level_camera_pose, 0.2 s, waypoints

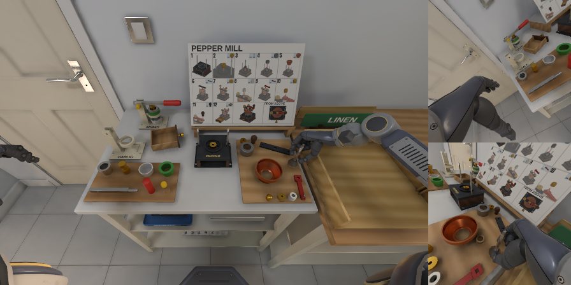R 296 512 384, -33 92 -19, -51 0 86, 13, tips 15 27 124, 15 66 125, 6 43 75, -10 40 67, -22 39 60. L -477 381 218, 0 100 0, 0 0 -100, 96, tips 15 12 123, 21 -106 124, 4 -106 125, -13 -107 122, -28 -104 102. Base. Head 0 49. Camera 578, 0 75 66, 100 0 0
R574628346467592481449500586013t500500500i500500500m500500500r500500500l500500500 L381595305500600500500500400096t500500500i500500500m500500500r500500500l500500500 B500500500 E500500

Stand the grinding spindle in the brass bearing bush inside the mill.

R574628346467592481449500586003t500507500i500493500l501500499 B500501500 E501500
